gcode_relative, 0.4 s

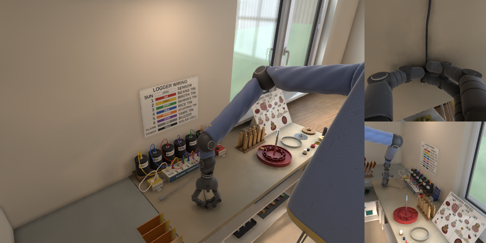R 584 121 6, -7 5 -100, -50 -87 -1, 2, tips 0 -13 158, 15 11 159, -15 11 160. Base. Camera -91 650 937, 76 -45 -46, -52 -85 -3

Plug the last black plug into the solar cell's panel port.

G91 G1 X14.3 Y-11.1 Z50.6 A0.1 B-2.1 C-4.6 S0.0
M100 (thumb) 0.0 -3.9 3.9
M100 (index) 0.0 3.3 3.0
M100 (middle) 0.0 2.7 3.7
